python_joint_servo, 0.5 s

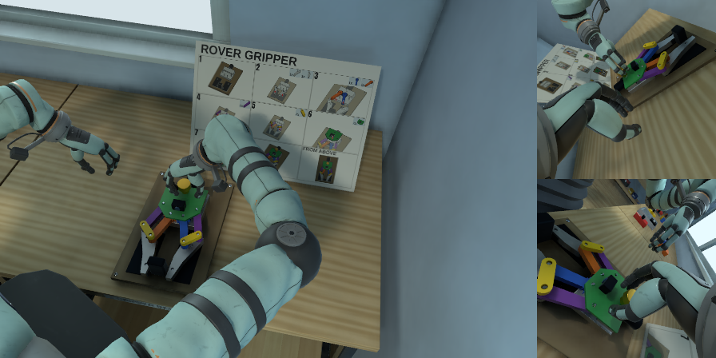R joints 84 28 -77 74 137 -73 -45, 464 46 77, -1 0 -100, -44 90 1, 36, tips 15 17 104, 18 63 106, 4 68 106. L joints 16 50 -4 134 96 -101 29, 377 217 107, 0 0 -100, -65 76 0, 24, tips 12 -21 104, 18 -58 105, 3 -57 105. Torso joints 245. Base. Camera 132 -392 785, 52 35 -78, 60 -80 4
right.servo_j([1.461, 0.497, -1.342, 1.294, 2.391, -1.274, -0.778])
right.gripper.move(0.036)
right.move_thumb(0.015, 0.017, 0.104)
right.move_index(0.018, 0.063, 0.106)
right.move_middle(0.004, 0.068, 0.106)
left.servo_j([0.286, 0.867, -0.078, 2.345, 1.668, -1.759, 0.502])
left.gripper.move(0.024)
left.move_thumb(0.012, -0.021, 0.104)
left.move_index(0.018, -0.058, 0.105)
left.move_middle(0.003, -0.057, 0.105)
torso.move(0.245)
base.move(0.000, 0.000, 0.000)

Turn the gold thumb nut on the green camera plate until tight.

right.servo_j([1.511, 0.319, -1.338, 1.013, 2.453, -1.341, -0.838])
right.gripper.move(0.034)
right.move_thumb(0.013, 0.016, 0.104)
right.move_index(0.017, 0.062, 0.105)
right.move_middle(0.003, 0.063, 0.105)
left.servo_j([0.286, 0.868, -0.079, 2.349, 1.667, -1.760, 0.506])
left.move_thumb(0.012, -0.022, 0.104)
left.move_middle(0.003, -0.058, 0.105)
base.move(0.000, 0.000, -0.001)
